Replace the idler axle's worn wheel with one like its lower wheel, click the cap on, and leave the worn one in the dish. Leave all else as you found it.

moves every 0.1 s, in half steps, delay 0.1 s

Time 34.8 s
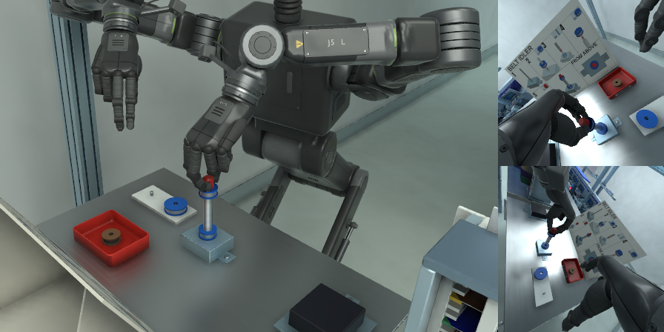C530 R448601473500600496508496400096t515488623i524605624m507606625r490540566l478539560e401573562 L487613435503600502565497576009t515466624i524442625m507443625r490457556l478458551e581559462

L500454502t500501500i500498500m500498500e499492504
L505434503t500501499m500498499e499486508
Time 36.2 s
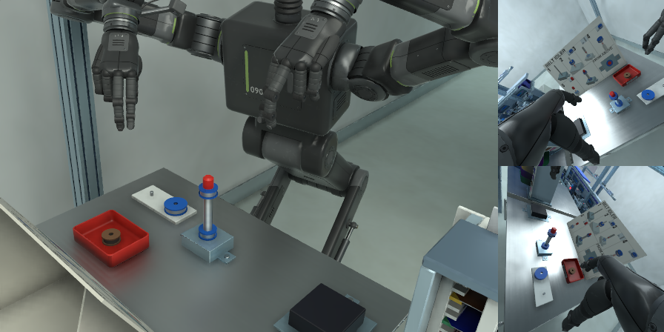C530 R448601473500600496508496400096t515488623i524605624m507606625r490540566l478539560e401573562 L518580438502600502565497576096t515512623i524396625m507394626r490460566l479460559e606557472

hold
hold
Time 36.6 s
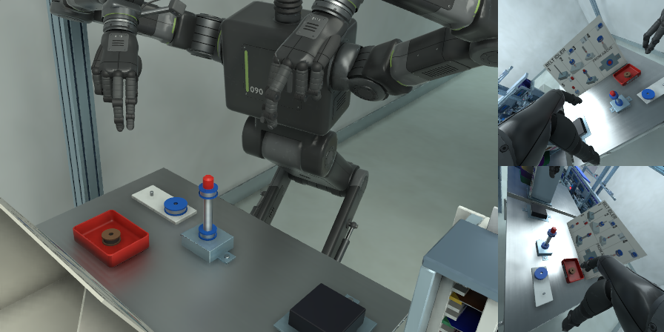C530 R448601473500600496508496400096t515488623i524605624m507606625r490540566l478539560e401573562 L519580438502600502565497576096t515512623i524398626m507393626r490460566l479461560e606557472

hold
hold
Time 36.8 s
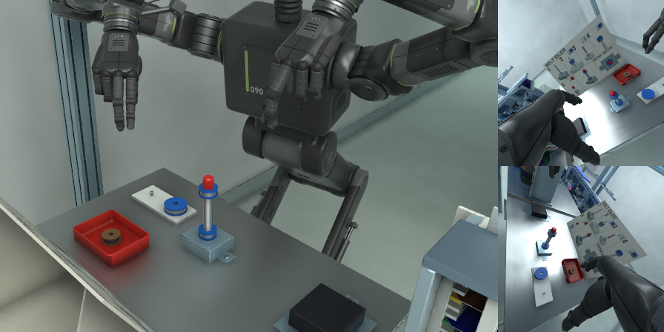C530 R448601473500600496508496400096t515488623i524605624m507606625r490540566l478539560e401573562 L519580438502600502565497576096t515512623i524398626m507393626r490460566l479461560e606557472

hold
hold
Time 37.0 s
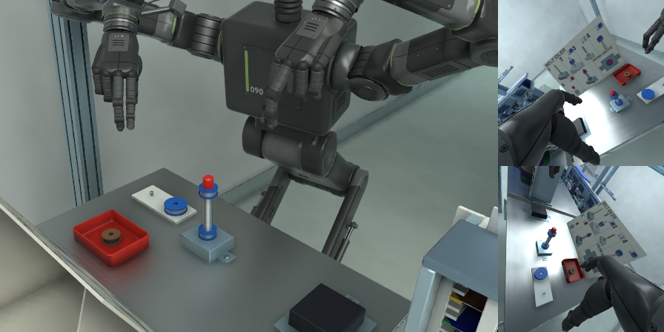C530 R448601473500600496508496400096t515488623i524605624m507606625r490540566l478539560e401573562 L519580438502600502565497576096t515512623i524398626m507393626r490460566l479461560e606557472

hold
hold
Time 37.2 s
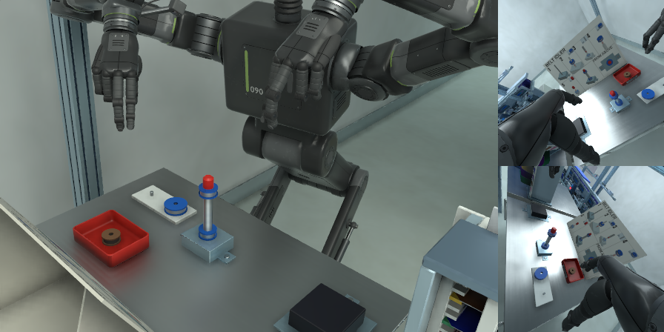C530 R448601473500600496508496400096t515488623i524605624m507606625r490540566l478539560e401573562 L519580438502600502565497576096t515512623i524398626m507393626r490460566l479461560e606557472

hold
hold
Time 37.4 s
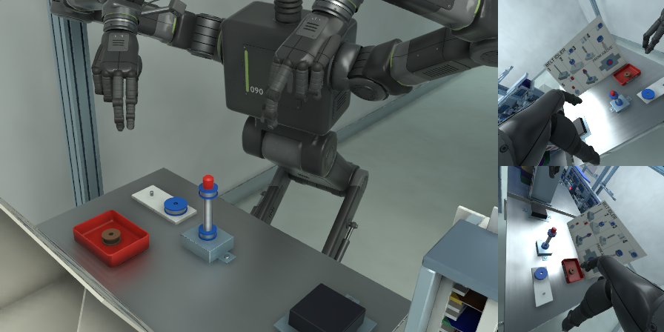C530 R448601473500600496508496400096t515488623i524605624m507606625r490540566l478539560e401573562 L519580438502600502565497576096t515512623i524398626m507393626r490460566l479461560e606557472

done
